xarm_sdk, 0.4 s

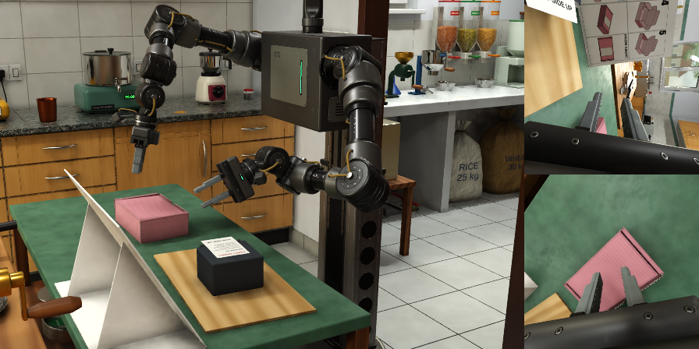R 601 -36 164, 23 4 -97, -46 -88 -14, 30. L 529 262 151, 93 -2 -36, 33 -33 89, 30. Base. Camera 1121 1677 618, -46 -85 -26, -88 47 0
right.set_servo_cartesian([600.7, -36.2, 164.1, -171.6, -10.5, -28.9])
right.set_gripper_position(232)
left.set_servo_cartesian([528.9, 262.2, 151.2, 111.9, -17.3, 81.7])
left.set_gripper_position(231)
base.move(0.0, 0.0, 0.0)

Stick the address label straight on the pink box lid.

right.set_servo_cartesian([616.5, -43.9, 169.8, -175.4, -10.8, -15.3])
left.set_servo_cartesian([501.5, 303.0, 156.3, 99.5, -11.3, 98.9])
